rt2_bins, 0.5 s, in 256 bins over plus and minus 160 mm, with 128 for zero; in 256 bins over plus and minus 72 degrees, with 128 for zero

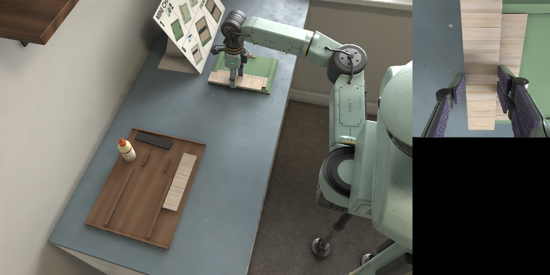R 622 -424 65, 0 1 -100, 0 -100 -1, 47. Base. Camera 383 414 1031, 23 -49 -84, -95 -30 -8

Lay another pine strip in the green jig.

0 121 61 121 132 126 128 164 128 128 128
